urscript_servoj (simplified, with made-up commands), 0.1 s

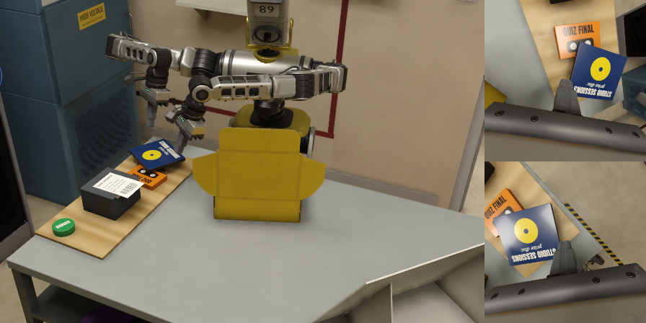R joints 144 78 -121 132 -83 97 95, 336 -323 103, 22 -14 -96, -68 -73 -5, 0. L joints 108 -12 -96 54 -65 74 24, 467 -185 102, 5 -33 -94, -67 -71 22, 0. Torso joints 280. Camera 1773 284 933, -83 -18 -54, -22 98 1
right: servoj([2.5095, 1.3548, -2.1179, 2.3096, -1.4524, 1.7015, 1.6529])
right: rq_move(255)
left: servoj([1.8781, -0.2126, -1.6677, 0.9462, -1.1344, 1.2880, 0.4129])
left: rq_move(255)
set_torso([0.280])

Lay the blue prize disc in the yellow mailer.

right: servoj([2.4661, 1.4021, -2.1414, 2.3410, -1.5120, 1.6820, 1.6604])
left: servoj([1.8393, -0.2226, -1.6897, 0.9587, -1.1546, 1.2494, 0.4142])
